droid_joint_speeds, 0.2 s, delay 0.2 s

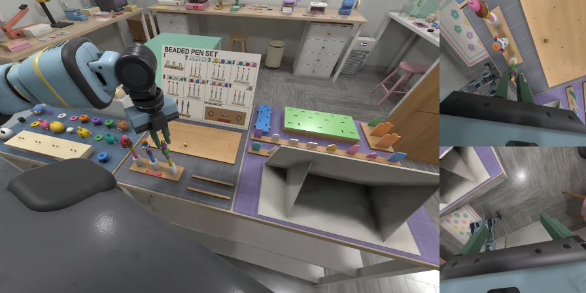R joints 25 116 19 103 119 -99 20, 390 -467 352, 0 0 -100, 0 -100 0, 110. L joints 113 75 -81 125 92 -96 116, 398 350 159, -1 1 -100, 91 -41 -1, 17. Torso joints 403. Base. Head 30 48. Camera 183 39 516, 58 33 -74, 50 -87 0

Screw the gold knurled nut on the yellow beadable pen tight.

[0.00, 0.00, 0.00, 0.00, 0.00, 0.00, 0.00, 0.00, 0.00, 0.00, 0.00, 0.01, -0.01, 0.00, 0.04, 0.90, 0.000, 0.000, 0.000, 0.00, 0.00, 0.00]
